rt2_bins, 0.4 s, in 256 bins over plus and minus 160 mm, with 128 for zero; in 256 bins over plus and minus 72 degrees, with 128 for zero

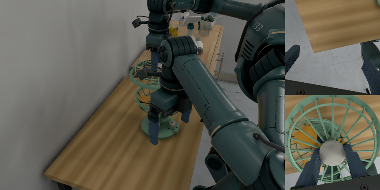R 409 95 241, 0 0 -100, 14 -99 0, 41. L 247 358 217, 0 0 -100, -32 -95 0, 110. Base. Camera 93 811 633, 38 -74 -56, -88 -47 1

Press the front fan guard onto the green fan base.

0 99 158 113 128 128 128 181 128 128 128 128 128 128 1 128 128 128
